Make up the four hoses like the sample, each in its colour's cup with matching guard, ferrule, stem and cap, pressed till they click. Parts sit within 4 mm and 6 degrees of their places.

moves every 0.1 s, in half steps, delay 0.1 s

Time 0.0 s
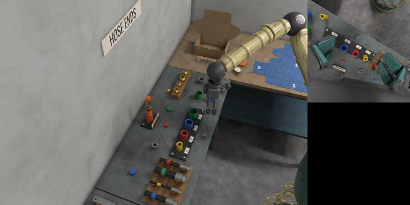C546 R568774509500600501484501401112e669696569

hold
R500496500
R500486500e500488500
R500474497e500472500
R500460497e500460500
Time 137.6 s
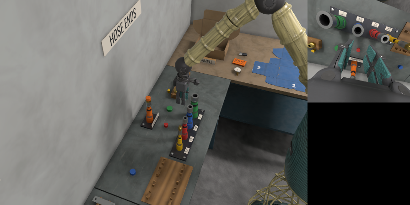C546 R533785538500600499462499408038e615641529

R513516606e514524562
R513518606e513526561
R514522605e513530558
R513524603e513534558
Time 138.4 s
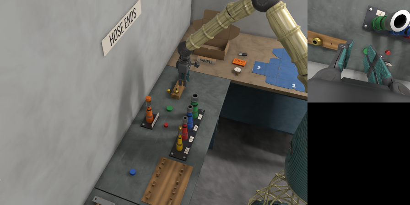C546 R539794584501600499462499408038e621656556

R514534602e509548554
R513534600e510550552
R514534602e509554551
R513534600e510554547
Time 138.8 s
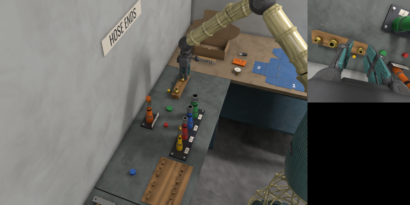C546 R542801606501600499462499408038e623668568

R513532600e509558545
R513532600e507562544
R513534600e506566542
R512532596e506564537
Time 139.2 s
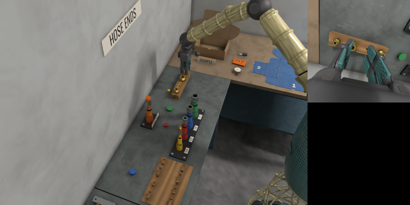C546 R545809629501600499462499408038e625682578

R510526578e503554528
R507516552
R503506525
hold
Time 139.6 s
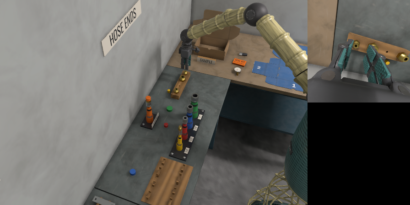C546 R547814644501600499462499408038e625691583

hold
hold
hold
hold
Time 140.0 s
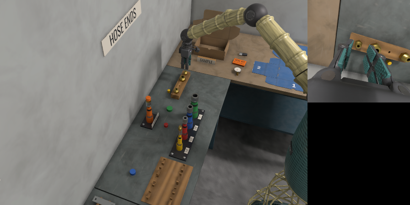C546 R547814644500600499462500408038e625691582

R501520501501500501500
R500540500
R499550499
R499546499
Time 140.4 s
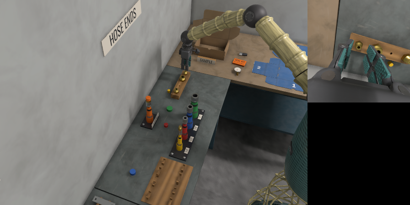C546 R547820644500600500462500408038e623695583

R501540499
R501528499
R501516499
R500506497
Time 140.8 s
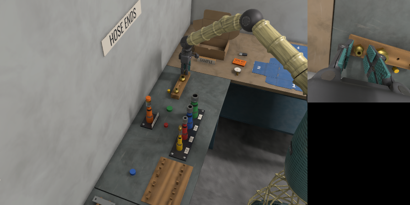C546 R547828645500600500462500407038e622699584

hold
hold
R500498500500500500462
hold
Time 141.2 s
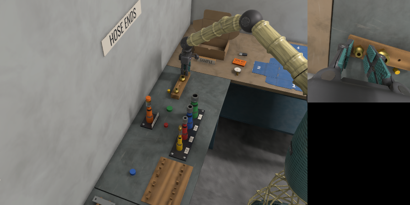C546 R547828645500600500462500407038e622700584

hold
hold
R500494497
R500476497
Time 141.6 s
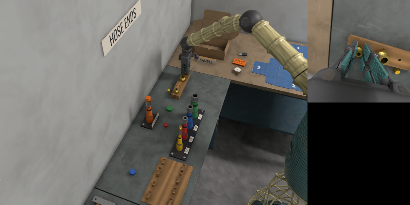C546 R546828645500600500462500407017e622700584

R500452497
R501434496
R500426489
R494428463
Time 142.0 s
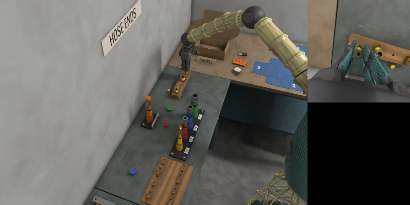C546 R547816644499600500462500408017e625691582

R491438435e511434475
R491446415e507430467
R491450407e501432462
R490452402e500432458
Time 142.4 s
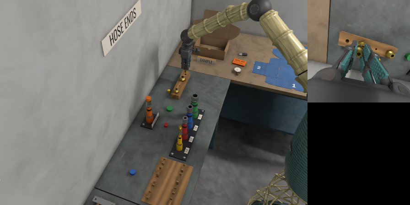C546 R545804628499600501462500408017e626676575

R490456402e498436456
R491456401e500438455
R491454401e498442453
R490454400e498444451
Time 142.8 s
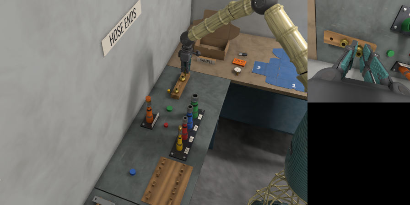C546 R543795607500600501462500408017e626661565

R490456402e498448451
R490458402e497452449
R490460402e497454449
R491464401e496458448
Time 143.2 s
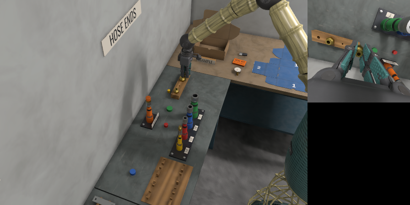C546 R541786586500600501462500408017e626650553

R490466400e494460446
R490470400e493464445
R488474398e491466443
R490478397e490470445
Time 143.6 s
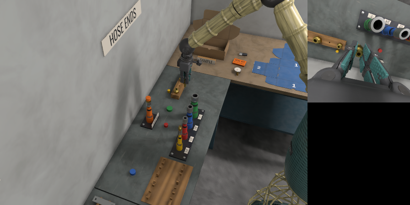C546 R539780564500600501462500408017e624642540

R490480394
R491482395
R491486395
R491490395
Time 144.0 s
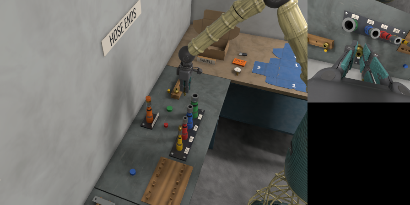C546 R536776541500600501462501408017e621635527

R490494394
R490496397
R491496401e486492449
R494498421
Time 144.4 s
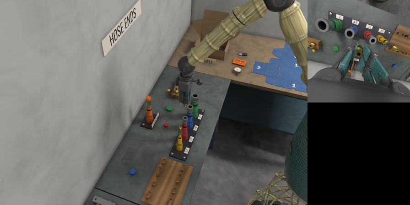C546 R534776519500600501462501408017e618632513

R496500445
R497500472
R500500492499500499500
hold
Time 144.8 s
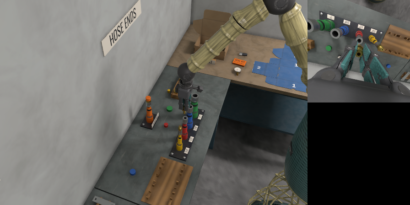C546 R534776511500600500462500408017e616632509

hold
R504516499
R507534496
R507540496
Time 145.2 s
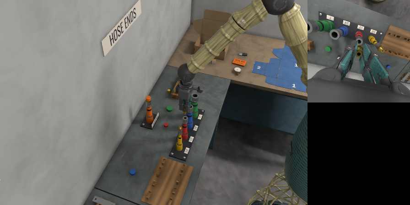C546 R535781511500600500462500408017e614633509

R504534499
R504526499
R501522499
R500528500
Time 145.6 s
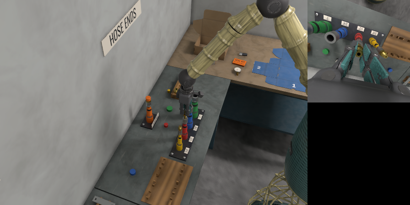C546 R535786511500600500462500408017e611636509

R500534500
R500530500
R500522500
R501518499
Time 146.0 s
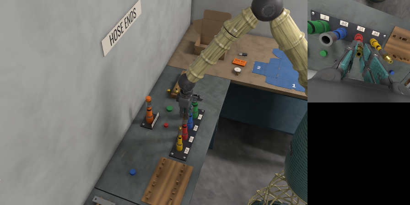C546 R535792511500600500462500408017e607639509

R501520499
R500522500
hold
hold
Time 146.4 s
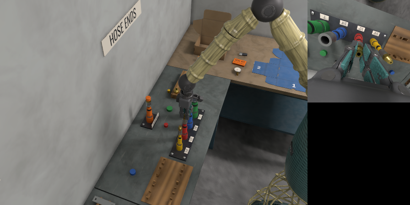C546 R535792511500600500462500408017e606639509

hold
R501512499
R501506499
R501502501
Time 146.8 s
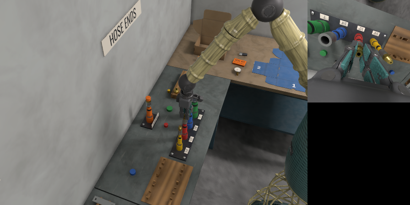C546 R535792511500600500462500408017e607639508

R501502501500500500527
hold
hold
hold
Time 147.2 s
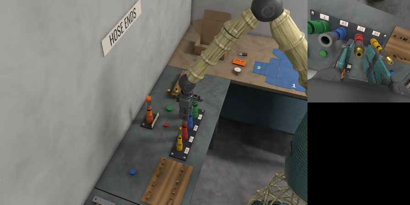C546 R535792511500600500462500408044e607639509

R500494497
R501474499
R500456506
R497456540
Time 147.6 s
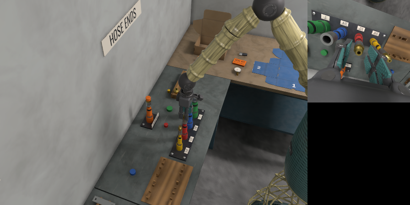C546 R535787511500600500462500408044e610636509

R495470574e526500557
R492492596e516514569
R492510605
R490518603
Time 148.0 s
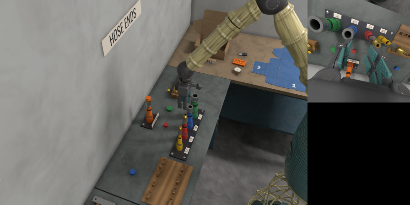C546 R533785533500600500462500408044e614638522

R490520600
R492524599
R493532600
R492536599
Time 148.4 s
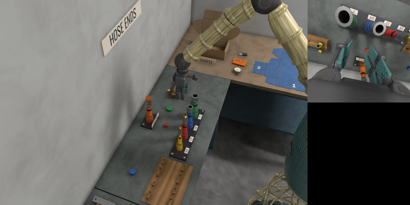C546 R532790552500600500462500408044e613646535

R490538595
R492542593
R493546592e494556562
R493548592e496558561
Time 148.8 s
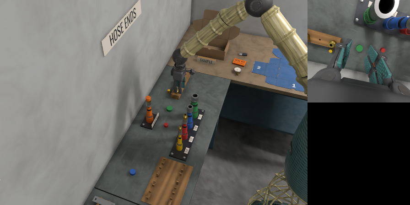C546 R530800576500600500462500408044e611658548

R493550592e492560554
R493552589
R493550583
R495540568
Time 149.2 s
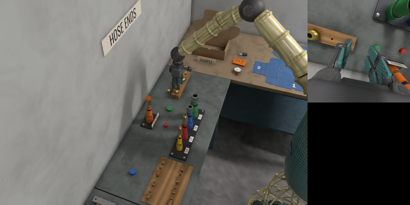C546 R529810593501600500462500407044e610671560

R496526547
R499512521
hold
hold
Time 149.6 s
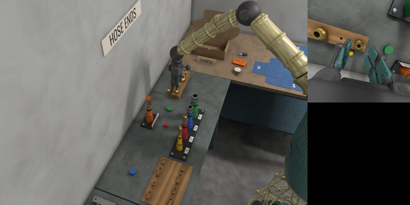C546 R528814600500600500462500407044e609676563

R500498497
R500502500
R500520500
R500536500
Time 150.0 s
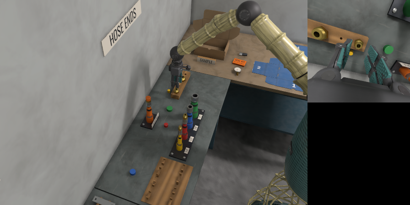C546 R528817600500600500462500407044e609677563

R499548499
R500548500
R500542500
R500530500
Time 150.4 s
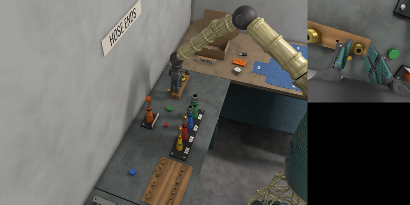C546 R528826600500600500462500407044e605684564

R501516499
R501506499
hold
R501500499500500500460
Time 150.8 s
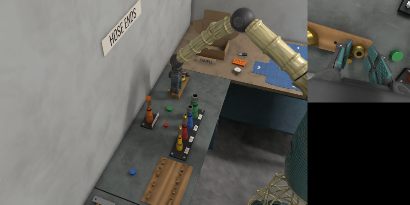C546 R528828600500600500462500407044e604686564

R501500499500500500460
R500498497500500500460
R500498497500500500476
R499494499
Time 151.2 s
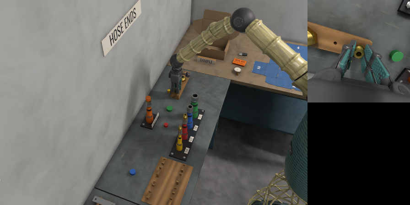C546 R528828600500600500462500407024e604686564

R500476500
R501454499
R500434497
R501424493
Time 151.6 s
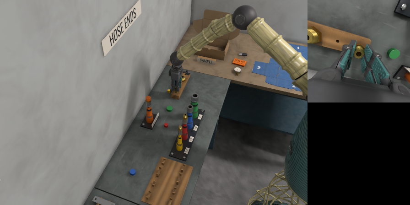C546 R528820600500600500462500407024e607680563

R504422473
R508424452e527436476
R513424436
R517426426
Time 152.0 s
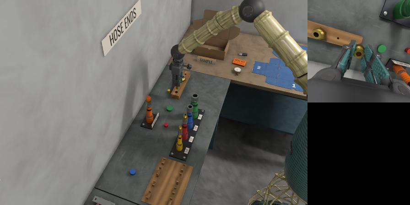C546 R530804591500600500462500407024e613666558

R517430421
R517434418
R515438417
R518440414
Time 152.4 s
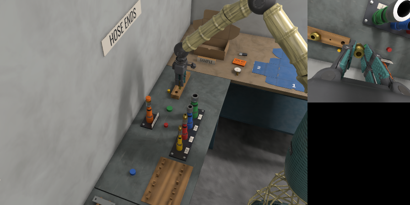C546 R534788572500600501462500408024e617651547

R520444409
R520448407
R518456405
R518462402e521458450
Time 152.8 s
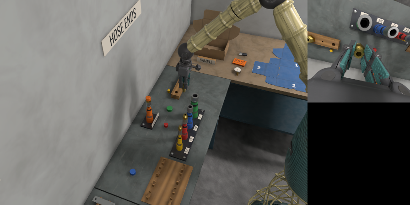C546 R538779554500600501462500408024e622639534

R520470401
R521480405
R518488422
R511494443
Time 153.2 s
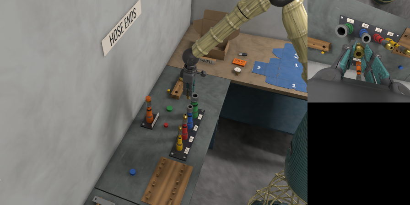C546 R542774535500600501462501408024e625631523

R504498473
R501500493
hold
hold
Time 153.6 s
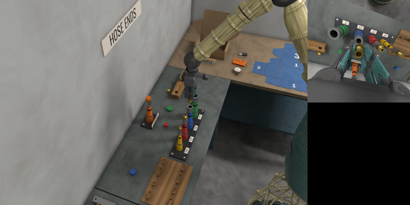C546 R543774532500600500462500408024e625631521

R501516499
R504536499
R506544500
R503538500
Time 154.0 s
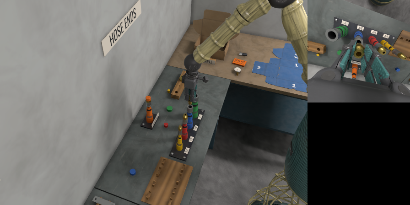C546 R543781531500600500462500408024e621633522

R503528500
R501524499
R501528499
R500534500
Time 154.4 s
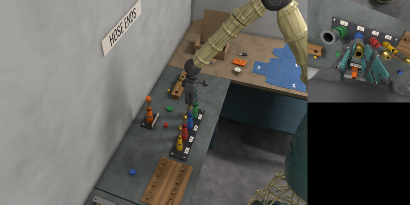C546 R544787531500600500462500408024e617636522

R500530500
R499522499
R501518499
R501518499
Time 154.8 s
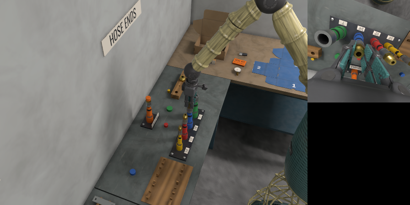C546 R544792531500600500462500408024e614639523

R500520500
hold
hold
hold
R501512499
